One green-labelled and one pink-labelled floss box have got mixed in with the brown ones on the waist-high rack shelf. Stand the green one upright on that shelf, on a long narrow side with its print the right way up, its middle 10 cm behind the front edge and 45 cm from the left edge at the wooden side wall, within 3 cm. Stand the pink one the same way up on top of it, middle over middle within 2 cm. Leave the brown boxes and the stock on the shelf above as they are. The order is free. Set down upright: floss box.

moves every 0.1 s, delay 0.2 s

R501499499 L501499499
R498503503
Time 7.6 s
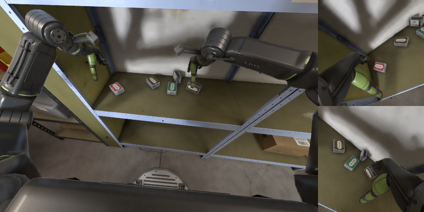C551 R538581363500600500508500600096t515488623i521606624m504606625r487607622l472604602e601538298 L430573363499600500493499400096t515512623i521394624m504394625r487393622l472396602e386568293

R494508510
R490515517501500502500
R487520522502501504500
R485526527503502507500
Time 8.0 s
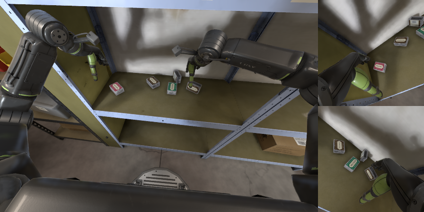C551 R535585368500600500508500600096t515488623i521606624m504606625r487607622l472604602e598540300 L430573363499600499493499400096t515512623i521394624m504394625r487393622l472396602e386568293

R483530530504503511500
R483532531505503513500
R484533530505503513500
R486532526505504512500
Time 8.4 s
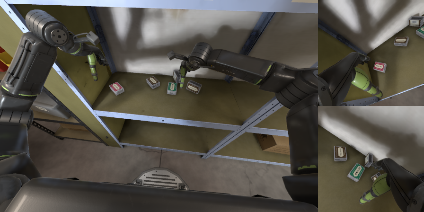C551 R527598381486599505511497599096t515488623i521606624m504606625r487607622l472604602e591549305 L430573363499600499493499400096t515512623i521394624m504394625r487393622l472396602e387568293

R489529521505503511500
R493524514504502509500
R496519508503502507500
R498511504502502505500
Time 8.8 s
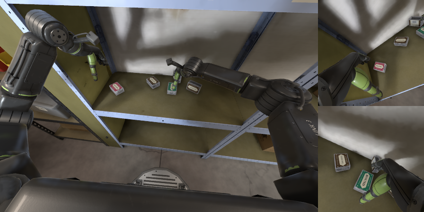C552 R523613387471595511516493599096t515488623i521606624m504606625r487607622l472604602e588562303 L432576359499600499493499400096t515512623i521394624m504394625r487393622l472396602e388570289

R500504501
hold
R501499499501500500500
hold
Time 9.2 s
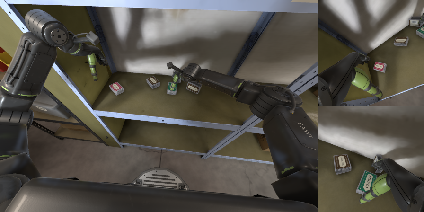C552 R522617388467594513518492598096t515488623i521606624m504606625r487607622l472604602e587565302 L432576359499600499493499400096t515512623i521394624m504394625r487393622l472396602e388570289

hold
R502501499500501500500
R502506501500503500500
R502513502500503500500
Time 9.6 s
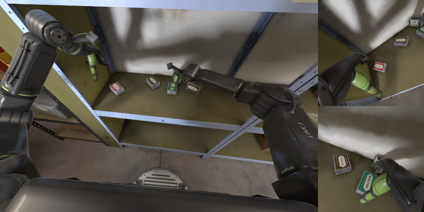C551 R521614392467594514518492598096t515488623i521606624m504606625r487607622l472604602e586563306 L430573363499600499493499400096t515512623i521394624m504394625r487393622l472396602e386568293

R500518501500502500500
R500520501
R499518501
R499514500
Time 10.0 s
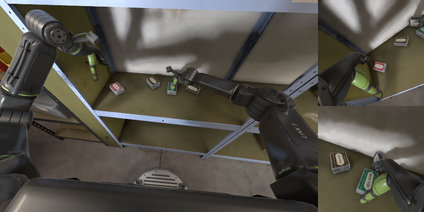C551 R521622393468594515521492597096t515488623i521606624m504606625r487607622l472604602e583566306 L430573363499600499493499400096t515512623i521394624m504394625r487393622l472396602e386568293

R500510500
R501505500
R501502499
hold
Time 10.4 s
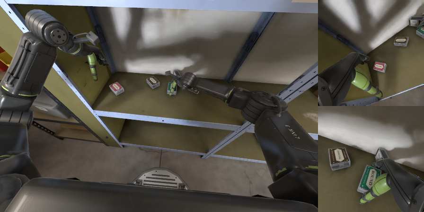C552 R522630390468594515521492597096t515488623i521606624m504606625r487607622l472604602e583572302 L432576359499600499493499400096t515512623i521394624m504394625r487393622l472396602e388570289

hold
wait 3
R501498499
R502497499
hold
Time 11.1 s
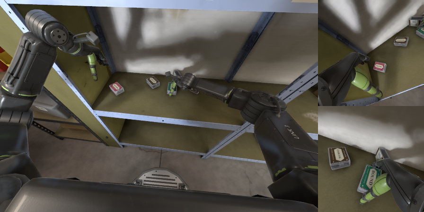C551 R521627393468594515521492597096t515488623i521606624m504606625r487607622l472604602e582569306 L430573363499600499493499400096t515512623i521394624m504394625r487393622l472396602e386568293

hold
Rt500501500i500499500m500499500r500499500l500499500
Rt500512501i500488501m500488500r500488500l500491505
Rt500512501i500486501l500492504
Rt500507501i500494501m500489500r500489500
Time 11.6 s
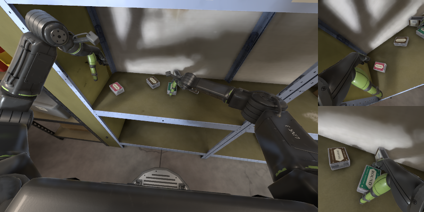C551 R521627393468594515521492597096t515489623i521604625m504605625r487605622l472603603e582569306 L430573363499600499493499400096t515512623i521394624m504394625r487393622l472396602e386568293

Rt500501500i500501500r500501500l501496502
R500499498t500509501i500497500m500501500r500499500l500498501
Rt500516502i500493501m501500500
R501499499t500521502i500490501m500497500
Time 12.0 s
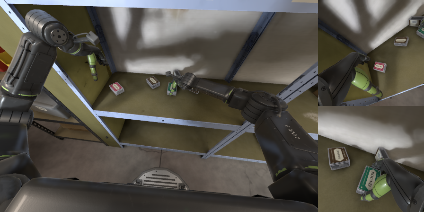C552 R523629390468594515521492597085t515495624i521596626m504595625r487596622l473593608e584572302 L432576359499600499493499400096t515512623i521394624m504394625r487393622l472396602e388570289

Rm500495500r500497500
R501496498t499518501
R500491496499501501500
R500488495498503502500r500496501
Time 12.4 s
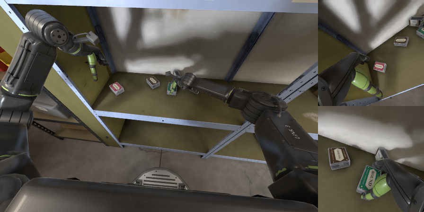C551 R521627393468594515521492597083t516498625i521595625m504596625r487597621l472592608e582569306 L430573363499600499493499400096t515512623i521394624m504394625r487393622l472396602e386568293

R499488495496505504500
R500489495493508507500
R500489495492510508500
R500490494491511509500r501497500
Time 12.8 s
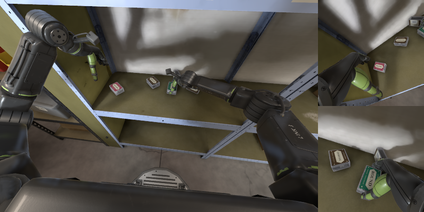C552 R522625388465593512527498596083t515498625i521595625m504596625r487597622l472592608e585570302 L432576359499600499493499400096t515512623i521394624m504394625r487393622l472396602e388570289

R499491494490511510500
R500492494490512510500
R500493494490512510500
R500494494490512509500
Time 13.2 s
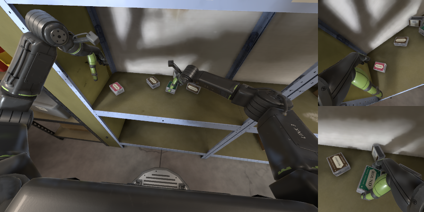C552 R521622385453588506542516589083t515498625i521595625m504596625r488597621l472592608e585569303 L432576359499600499493499400096t515512623i521394624m504394625r487393622l472396602e388570289

R500494494490512509500
R500494494490512510500
R501495494490512510500
R501496494490512510500
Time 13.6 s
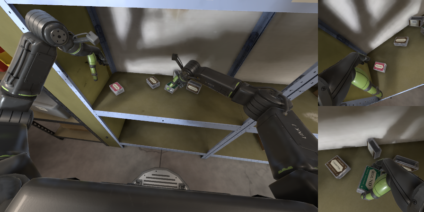C552 R521619383442582503554535577083t515498625i521595625m504596625r488597621l472592608e584568303 L432576359499600499493499400096t515512623i521394624m504394625r487393622l472396602e388570289

R500496494490512510500
R501496494490512510500
R501496494491512510500
R500497493491512510500
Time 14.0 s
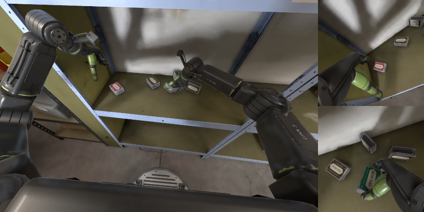C552 R520617381431573504560554559083t515498625i521595625m504596625r488597621l472592608e585569302 L432576359499600499493499400096t515512623i521394624m504394625r487393622l472396602e388570289

R500497493490512510500
R500497493490512510500
R500497494491512510500
R500497493491512510500
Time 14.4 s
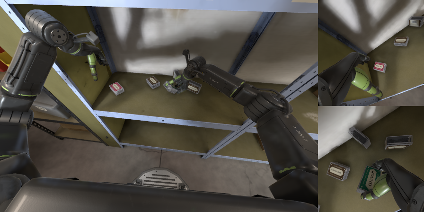C552 R519616379422562508560570539083t515498625i521595625m504596625r488597621l472592608e586571302 L432576359499600499493499400096t515512623i521394624m504394625r487393622l472396602e388570289

R501498493490512510500
R500498493490512511500
R500498493491512511500
R500498493491512510500
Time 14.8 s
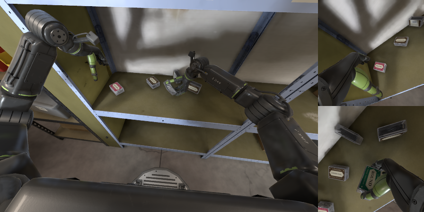C552 R519615376416552514553583517083t515498625i521595625m504596625r488597621l472592608e587573300 L432576359499600499493499400096t515512623i521394624m504394625r487393622l472396602e388570289

R500499493490512510500
R499498493490512511500
R499499493491512511500
R499499493491511510500
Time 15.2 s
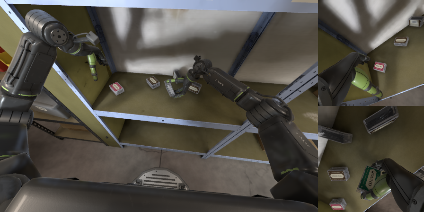C551 R516612378412541524541591496083t515498625i521595625m504596625r488597621l472592608e588574302 L430573363499600499493499400096t515512623i521394624m504394625r487393622l472396602e386568293

R499499493490511510500
R499499492490512511500
R500499492491512511500
R499500492491512511500
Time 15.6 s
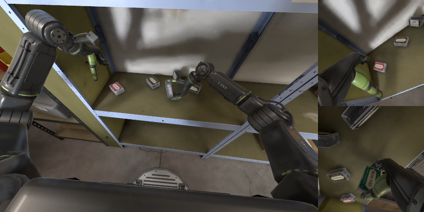C551 R516612376412531535524594476083t515498625i521595625m504596625r488597621l472592608e590577299 L430573363499600499493499400096t515512623i521394624m504394625r487393622l472396602e386568293

R499500493490512511500
R499500493490511510500
R499499493491511510500t500517501r499496501
R498499493491512511500
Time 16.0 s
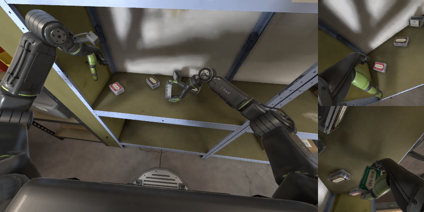C551 R515612373415523547503592460083t515498625i521595625m504596625r488597621l472592608e593581295 L430573363499600499493499400096t515512623i521394624m504394625r487393622l472396602e386568293

R499500492490512511500
R499500492490511511500
R498500493491511511500r500498500
R498501493491512511500
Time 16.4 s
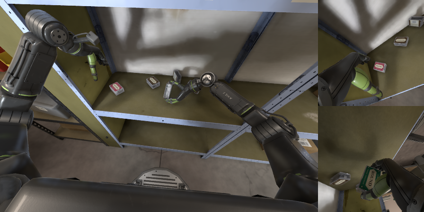C551 R514612371421518559481584449083t515498625i521595625m504596625r487597622l472592608e595586291 L430573363499600499493499400096t515512623i521394624m504394625r487393622l472396602e386568293

R498501492490512510500
R498501492490511510500
R498501493491511511500
R498501493491512511500
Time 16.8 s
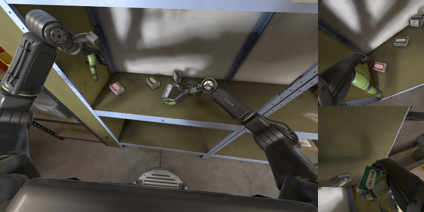C551 R514613368430516570459571443083t515498625i521595625m504596625r487597622l472592608e597590286 L430573363499600499493499400096t515512623i521394624m504394625r487393622l472396602e386568293

R498501493490512511500
R497501493490511511500
R497502492490511511500
R498502493490511511500
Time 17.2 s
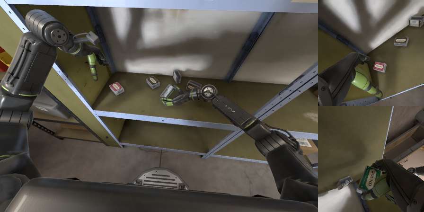C551 R513614366441516579438554443083t515498625i521595625m504596625r487597622l472592608e599593282 L430573363499600499493499400096t515512623i521394624m504394625r487393622l472396602e386568293

R498502493491511511500t499517501i499489501r501497500
R497503493491512510500
R497504493490512510500
R497503493490511511500
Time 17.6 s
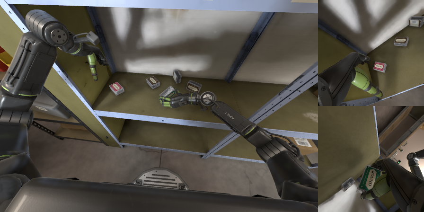C551 R512615364452519586422535448083t515498625i521595625m504596625r487597621l472592608e600597277 L430573363499600499493499400096t515512623i521394624m504394625r487393622l472396602e386568293

R497505492490511511500
R497505493491511510500
R497505493491510509500
R497505494492509508500r500496501
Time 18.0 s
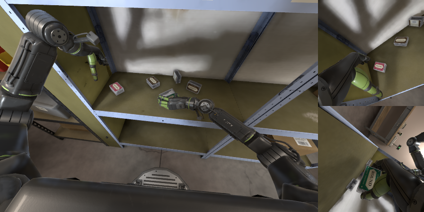C551 R511618361464526589410514459083t515498625i521595625m504596625r488597621l472592608e600599274 L430573363499600499493499400096t515512623i521394624m504394625r487393622l472396602e386568293

R498505495493507507500
R498505496495505505500
R499505496497504503500
R499503497499502502500t498517501i500490501r500498500
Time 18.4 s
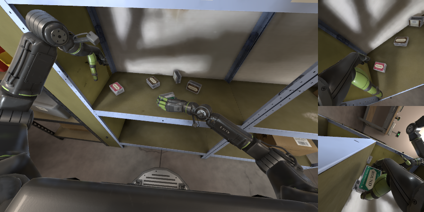C551 R510621359471533590405500470083t515498624i521595625m504596625r487596622l472592608e598603270 L430573363499600499493499400096t515512623i521394624m504394625r487393622l472396602e386568294

R500501498500501501500
hold
hold
hold
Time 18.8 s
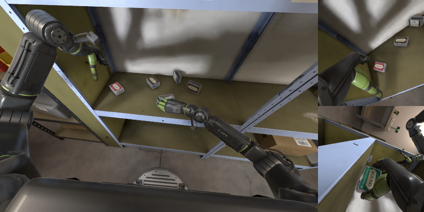C551 R510622358473534590404497473083t515498624i521595625m504596625r487597622l472592608e597605269 L430573363499600499493499400096t515512623i521394624m504394625r487393622l472396602e387568294

R500499499
R500501499499500501500
R501503499
R501504499500500501500
R501504499500500501500t500516501r500496501
R501504499500500502500
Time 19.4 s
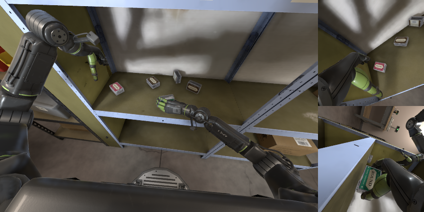C551 R510623358473534590404496473083t514498624i521595625m504596625r487597622l472592608e597605269 L430573363499600499493499400096t515512623i521394624m504394625r487393622l472396602e387568294

R500503500
R500502500r500498500
R500501499
R501502499
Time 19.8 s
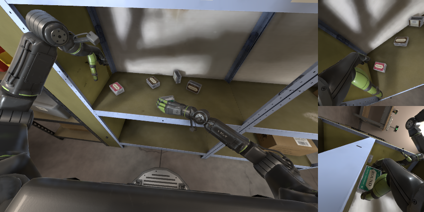C551 R509625359472534590404494473083t515498624i521595625m504596625r487597622l472592608e597605269 L430573363499600499493499400096t515512623i521394624m504394625r487393622l472396602e386568294

R501502499
R501502499
R501499499
Rt502516501r500497500
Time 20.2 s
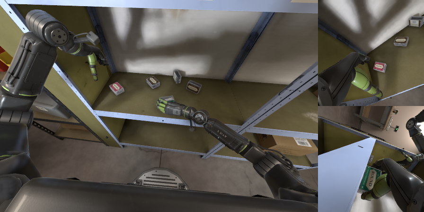C551 R510626359472534590404494473083t513498624i521595625m504596625r487597622l472592608e597605269 L430573363499600499493499400096t515512623i521394624m504394625r487393622l472396602e387568294

hold
R500499499
hold
Rt503517501r500496501
Rt503515501i500491501r500497501
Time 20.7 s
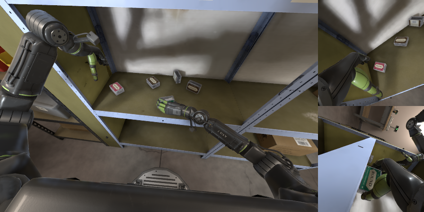C551 R510626359473534590404494473083t514497624i521595625m504596625r487597622l472592608e597605269 L430573363499600499493499400096t515512623i521394624m504394625r487393622l472396602e387568294

Rt501507501i500496501m500498500r500499500
Rt500499500i500501500m500501500r500501500
Rt500498500i500503500m500503500r500503500l500502499
Rt500496500i500504500m500505500r500505500l500504498
Rt501491499i500509499m500509500r500508500l500508496
R500498499500500500500t501493499r500507500
Rl500507497
Rr501501500l499506497
